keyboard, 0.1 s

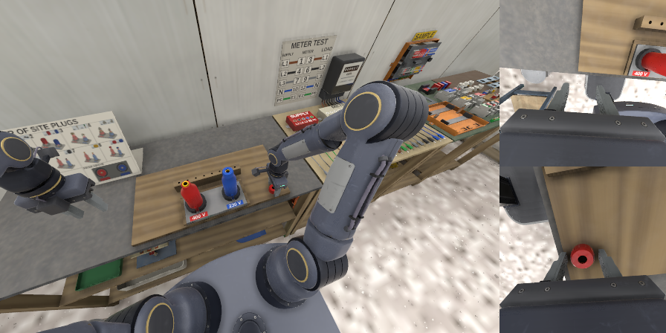R 107 642 385, 0 100 0, -29 0 96, 56. L -432 429 188, 0 100 0, 94 -1 35, 48. Base. Camera 677, 0 78 62, 100 0 0

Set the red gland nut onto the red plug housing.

R> f1
